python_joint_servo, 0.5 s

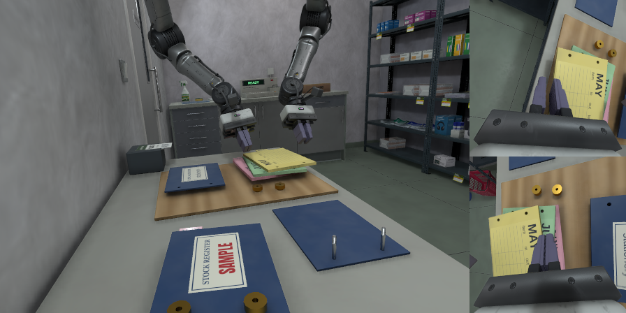R joints -45 1 -34 94 -63 -23 -119, 83 -1 944, 61 24 -76, 23 -97 -12, 1. L joints -54 14 -25 100 -80 -30 -75, 39 179 942, 65 6 -76, 23 -97 12, 10. Torso joints 699. Base. Camera 877 -81 1119, -97 5 -25, 7 99 -7
right.servo_j([-0.783, 0.025, -0.596, 1.648, -1.103, -0.393, -2.085])
right.gripper.move(0.001)
left.servo_j([-0.939, 0.239, -0.441, 1.739, -1.390, -0.521, -1.315])
left.gripper.move(0.010)
torso.move(0.699)
base.move(0.000, 0.000, 0.000)

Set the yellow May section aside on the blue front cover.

right.servo_j([-0.783, 0.021, -0.592, 1.639, -1.113, -0.389, -2.076])
right.gripper.move(0.000)
left.servo_j([-0.938, 0.238, -0.441, 1.737, -1.392, -0.521, -1.313])
left.gripper.move(0.000)
